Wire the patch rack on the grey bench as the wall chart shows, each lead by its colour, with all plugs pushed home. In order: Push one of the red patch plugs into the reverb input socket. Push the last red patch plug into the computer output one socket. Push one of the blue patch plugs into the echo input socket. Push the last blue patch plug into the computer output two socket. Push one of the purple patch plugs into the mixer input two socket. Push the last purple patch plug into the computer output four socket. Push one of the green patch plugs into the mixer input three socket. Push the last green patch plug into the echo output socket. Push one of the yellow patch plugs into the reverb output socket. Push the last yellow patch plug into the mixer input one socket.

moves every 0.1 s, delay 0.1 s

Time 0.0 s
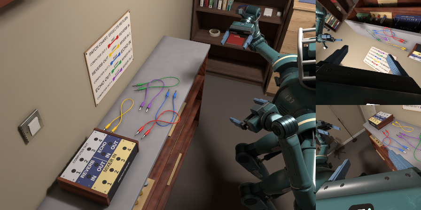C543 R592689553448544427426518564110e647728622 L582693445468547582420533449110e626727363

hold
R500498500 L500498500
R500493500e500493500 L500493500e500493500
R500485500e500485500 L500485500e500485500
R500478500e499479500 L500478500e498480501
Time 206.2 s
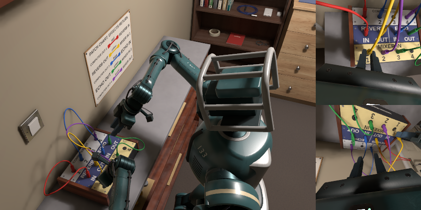C543 R454713437443582492514500401032e511671513 L447741402454582534560500580013e477683309

L500507500
hold
hold
hold
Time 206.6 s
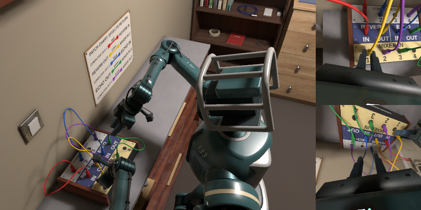C543 R454713438443582492514500401032e511671513 L447743402454582534560500580013e477685310

L500507500
L500512500
L500516500
L499516500
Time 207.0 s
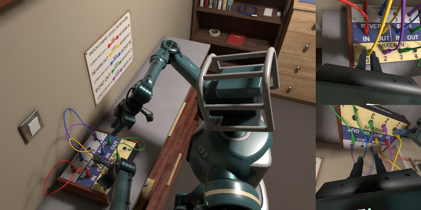C543 R454713438443582492514500401032e511671513 L447745402454582535560500580013e476686310

L499518500
L499518500
hold
L499512500499500499500
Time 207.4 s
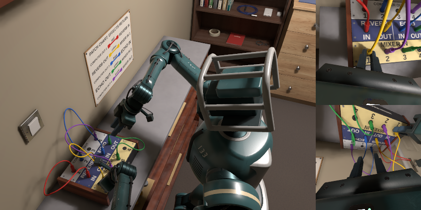C543 R455713438443582492514500401032e511671513 L447748402453581535560500580013e476688310

Le499502502
Re500499500
hold
hold
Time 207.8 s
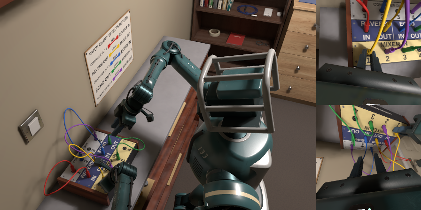C543 R455713438443582492514500401032e511671513 L447748402453581535560500580013e476688310

L499508500
L499504500
L499501500
L499498500
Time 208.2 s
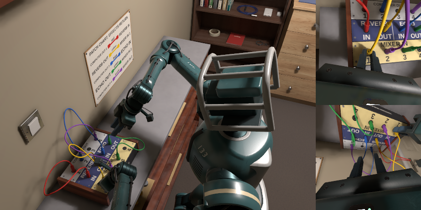C543 R454714438443582492514500401032e511671513 L447748402453581535560500580013e476687310

hold
hold
hold
L500500500500500500500
hold
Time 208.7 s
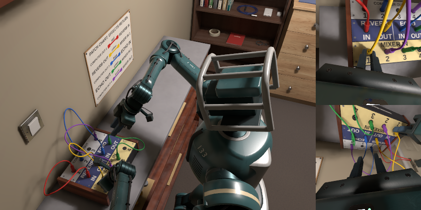C543 R454713438443582492514500401032e511671513 L447748402454582534560500580013e476687310

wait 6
R500500500500500500504 L500500500500500500523
hold
hold
hold
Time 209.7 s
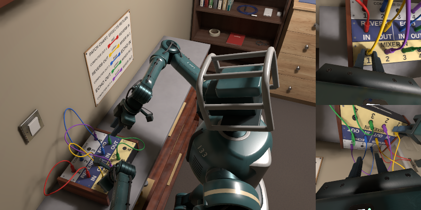C543 R454713438443582492514500401036e511671513 L447748402454582534560500580029e476687310

hold
hold
R503499499 L502497499
R513494495 L509484494
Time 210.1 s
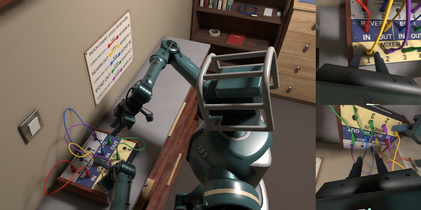C543 R454713438443582492514500401036e511671513 L447748402454582534560500580036e476687310

R524489491 L516469488
R528486488 L523457483
R528487489 L526453479e518473476
R524489491 L524455470e526474469
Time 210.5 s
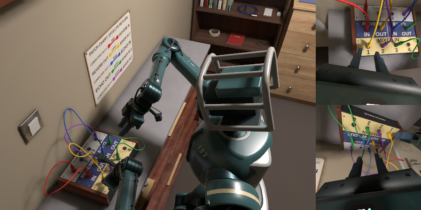C543 R464709434443582492514500401036e512668512 L454734396454582535560500580036e480681304

R518492493 L521458462e533483462
R510496495 L518462455e540492457
R503499498 L515467452e545499457
L512473456e544504463
